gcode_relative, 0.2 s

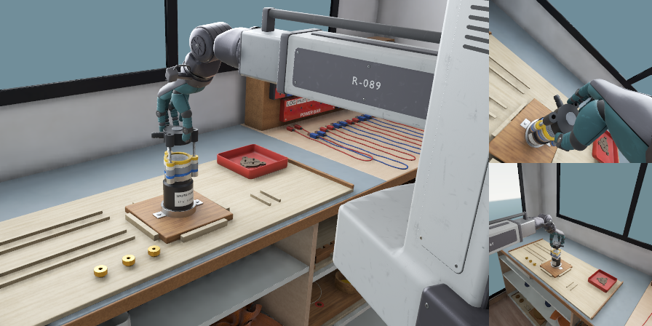R 626 330 218, 0 -1 -100, 91 41 -1, 62, tips 15 9 123, 22 82 123, 4 91 123, -12 78 119, -28 80 107. Base. Camera -399 533 572, 87 -31 -38, -32 -95 3

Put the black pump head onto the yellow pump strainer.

G91 G1 X0.9 Y-0.2 Z-3.2 A0.0 B0.0 C0.0 S47.7
